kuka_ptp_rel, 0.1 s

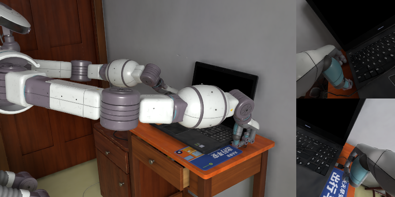R joints 119 74 -92 62 106 -51 -8, 787 -736 178, -9 17 -98, 99 -10 -10, 0, tips 24 46 133, 28 64 135, 9 56 78. L joints 112 -3 -82 73 38 -84 74, 829 -289 189, 0 0 -100, -100 1 0, 73, tips 21 -12 153, 30 -104 155, 6 -105 154. Torso joints 272. Camera -221 -1413 825, 59 74 -34, 77 -63 -5

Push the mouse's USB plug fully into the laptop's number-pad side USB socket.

R: PTP_REL {A1 -0.03, A2 0.06, A3 -0.04, A4 0.20, A5 -0.08, A6 0.08, A7 0.16}
L: PTP_REL {A1 0.15, A2 -0.07, A3 -0.28, A4 -0.12, A5 0.22, A6 0.17, A7 0.17}
L: GRIP(73.3)
